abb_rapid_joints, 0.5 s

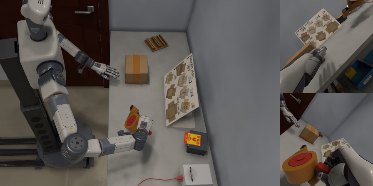R joints 34 82 -56 89 -29 48 85, 491 -398 203, 22 32 -92, 46 80 38, 14, tips 25 29 125, 20 62 124, 4 55 123, -10 44 112, -19 37 97. L joints -4 45 -50 118 -17 -33 50, 381 106 34, 29 -17 -94, -81 48 -33, 29, tips 55 -104 74, 27 -143 96, 5 -153 102, -17 -145 98, -40 -123 85. Torso joints 810. Base. Camera 172 -1073 1550, 22 54 -81, 95 -29 7
T_ROB_R: MoveAbsJ [33.7,81.9,-55.6,88.5,-28.6,47.6,85.5], vmax, fine, tool0;
T_ROB_R: g_MoveTo 14.4;
T_ROB_R: Set_thumb [24.9,29.0,124.7];
T_ROB_R: Set_index [20.2,61.7,124.4];
T_ROB_R: Set_middle [4.2,55.1,123.2];
T_ROB_R: Set_ring [-9.6,43.8,111.9];
T_ROB_R: Set_little [-19.0,37.1,97.0];
T_ROB_L: MoveAbsJ [-4.2,44.8,-49.7,118.3,-16.8,-32.6,50.4], vmax, fine, tool0;
T_ROB_L: g_MoveTo 29.3;
T_ROB_L: Set_thumb [55.4,-103.9,74.0];
T_ROB_L: Set_index [26.9,-143.1,96.5];
T_ROB_L: Set_middle [4.7,-153.4,102.1];
T_ROB_L: Set_ring [-17.3,-144.6,97.5];
T_ROB_L: Set_little [-39.8,-122.8,85.2];
Set_torso [810.0];
Set_base [0.0,0.0,0.0];

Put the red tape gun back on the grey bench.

T_ROB_R: MoveAbsJ [18.3,80.8,-51.7,89.5,7.2,44.0,61.7], vmax, fine, tool0;
T_ROB_R: g_MoveTo 0.0;
T_ROB_R: Set_thumb [12.4,58.9,113.0];
T_ROB_R: Set_index [20.2,46.5,118.4];
T_ROB_R: Set_middle [4.3,51.8,121.8];
T_ROB_R: Set_ring [-10.6,38.8,109.1];
T_ROB_R: Set_little [-17.2,34.2,94.2];
T_ROB_L: MoveAbsJ [-4.3,44.8,-49.6,118.3,-16.9,-32.5,50.4], vmax, fine, tool0;
T_ROB_L: g_MoveTo 29.2;
T_ROB_L: Set_thumb [55.7,-104.0,74.0];
T_ROB_L: Set_middle [4.8,-153.3,102.2];
T_ROB_L: Set_ring [-17.4,-144.6,96.9];
T_ROB_L: Set_little [-39.7,-122.8,85.3];
